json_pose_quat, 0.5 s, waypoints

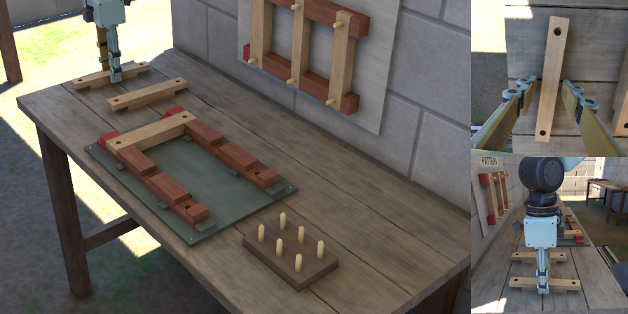R 853 638 837, -1 0 -100, -11 -99 0, 51. Camera 74 -920 1693, 52 64 -57, 78 -63 0
{"arm": {"position": [0.853, 0.638, 0.837], "rotation": [0.001, 0.999, -0.054, -0.003], "gripper": 0.051}}

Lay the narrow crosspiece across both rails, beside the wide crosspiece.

{"arm": {"position": [0.853, 0.638, 0.835], "rotation": [-0.001, 0.999, -0.054, -0.001], "gripper": 0.011}}
